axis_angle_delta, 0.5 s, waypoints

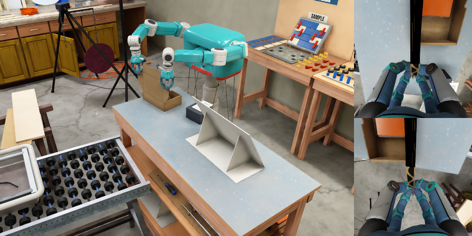R 588 -113 187, -2 11 -99, 73 -68 -9, 3, tips 0 -8 123, 8 0 123, 0 8 123, -7 0 124. L 582 167 186, -1 -9 -100, -69 -72 7, 2, tips 0 7 123, 9 0 122, 0 -8 123, -7 0 123. Base. Camera 1669 1507 1067, -55 -63 -54, -75 66 0

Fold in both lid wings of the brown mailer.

right position: -2.8 0.5 -0.1; rotation: 0.03 -0.14 -0.99 28.4; gripper: 0.0; thumb: 0.0 1.0 -0.6; index: -1.7 0.0 -1.1; middle: 0.0 -1.8 -1.1; ring: 1.9 0.0 -1.1
left position: -2.5 -0.5 -0.1; rotation: -0.02 -0.15 0.99 26.9; gripper: 0.0; thumb: 0.0 -1.2 -0.7; index: -1.4 0.0 -0.8; middle: 0.0 1.8 -1.1; ring: 1.8 0.0 -1.1
base: 0.0 0.0 0.0
